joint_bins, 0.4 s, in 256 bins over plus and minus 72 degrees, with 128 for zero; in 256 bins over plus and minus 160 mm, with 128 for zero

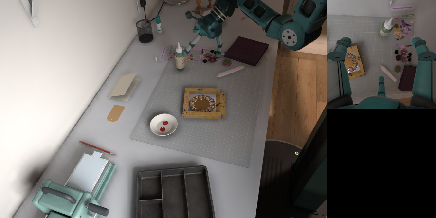R joints 36 3 99 48 -86 78, 458 -151 923, 39 -11 -91, -47 -88 -10, 148, tips 0 -84 153, 73 42 153, -73 42 153. Torso joints 813. Camera 228 733 1596, 29 -59 -75, -94 -33 -11

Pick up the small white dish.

126 126 130 131 130 130 241 128 135 128 122 124 128 134 124 128 128
